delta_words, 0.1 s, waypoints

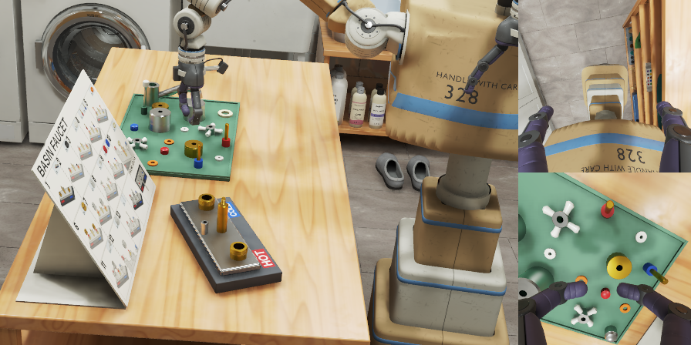R -95 866 1787, 1 100 -4, 36 -4 -93, 32, tips 0 -27 130, 0 21 131. L 522 624 1507, 0 100 0, -99 0 13, 126, tips 0 75 146, 0 -74 147. Base. Camera 1810, 4 48 87, 100 -8 0

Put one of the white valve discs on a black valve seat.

R left 8 down 20 away 47 cw 1 close 4t500504500i500499500 L left 1 tipaway 0 B499500500
